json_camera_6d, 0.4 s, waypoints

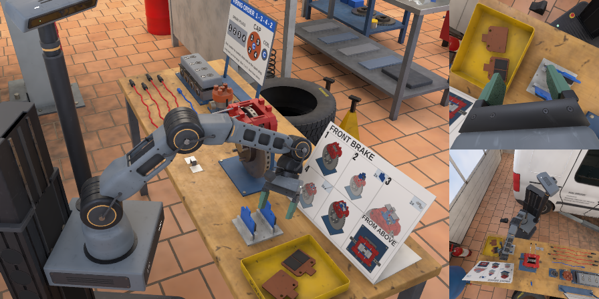R 148 174 1289, -30 95 4, -87 -29 40, 76. Base. Camera 1034, -1 -81 -58
{"arm": {"position": [0.148, 0.174, 1.289], "rotation": [-0.394, -0.087, -0.915, -0.868, -0.292, 0.401], "gripper": 0.076}, "base": [0.000, 0.000, 0.000]}

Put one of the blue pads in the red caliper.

{"arm": {"position": [0.100, 0.139, 1.320], "rotation": [-0.677, -0.250, -0.693, -0.521, -0.502, 0.690], "gripper": 0.076}, "base": [0.000, 0.000, 0.000]}
